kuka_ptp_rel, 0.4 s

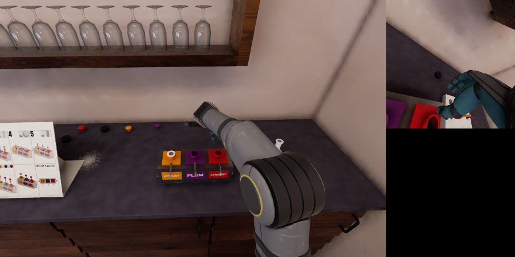R joints -17 17 -4 93 -40 48 64, 562 39 182, 2 -10 -100, 86 -50 7, 43, tips 13 12 104, 18 67 105, 3 67 105. Torso joints 578. Base. Camera 25 156 662, 78 -3 -63, -4 -100 0

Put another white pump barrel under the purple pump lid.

PTP_REL {A1 11.93, A2 2.97, A3 -1.24, A4 -4.11, A5 8.33, A6 -6.45, A7 -16.19}
GRIP(43.0)
